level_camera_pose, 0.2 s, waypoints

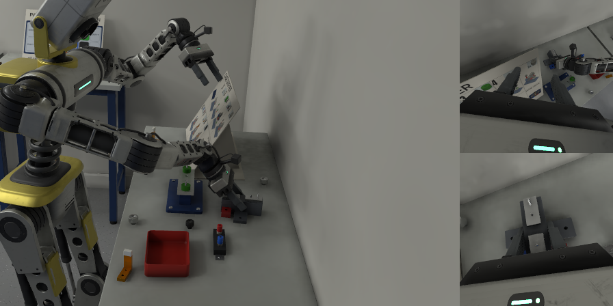R 105 791 1363, 68 73 -5, -7 0 -100, 42. L -17 492 1630, 59 67 -45, -60 0 -80, 62. Base. Camera 821, 4 42 91, 100 -8 0
R526698591568573495493500400042 L496623657559567455440500420062 B500500500

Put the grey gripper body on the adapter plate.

R526696591568573495493500400032
